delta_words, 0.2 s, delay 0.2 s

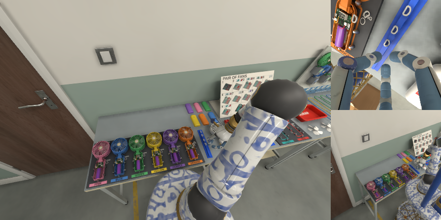R 276 682 371, -38 92 -6, 92 38 13, 16, tips 0 -17 146, 14 8 147, -14 8 147. Base. Camera 730, 0 73 69, 100 0 0

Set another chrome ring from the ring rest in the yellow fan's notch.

R left 23 down 9 away 12 tipaway 0 open 1t500500500i500500500m500500500 B500500500
